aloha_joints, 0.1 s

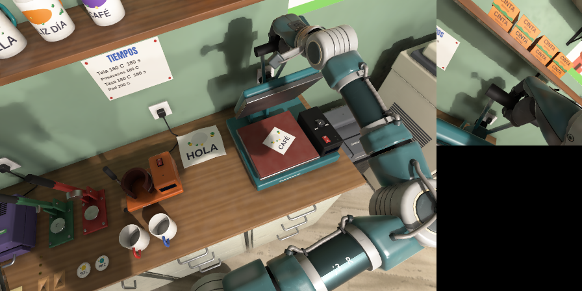R joints -52 93 67 87 92 -39 -1, 589 -518 502, 49 1 -87, 87 0 49, 0, tips 16 34 123, 21 48 122, 4 49 123, -13 49 122, -28 56 110. Torso joints 842. Camera 79 -231 951, 52 -7 -85, -33 -94 -12
[-0.907, 1.623, 1.173, 1.511, 1.610, -0.680, -0.018, 0.00, 0.016, 0.034, 0.123, 0.021, 0.048, 0.122, 0.004, 0.049, 0.123, -0.013, 0.049, 0.122, -0.028, 0.056, 0.110, 0.842]

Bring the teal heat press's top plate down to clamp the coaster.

[-0.905, 1.630, 1.175, 1.507, 1.605, -0.685, -0.005, 0.00, 0.017, 0.051, 0.117, 0.020, 0.044, 0.121, 0.004, 0.048, 0.123, -0.013, 0.049, 0.122, -0.027, 0.051, 0.108, 0.842]
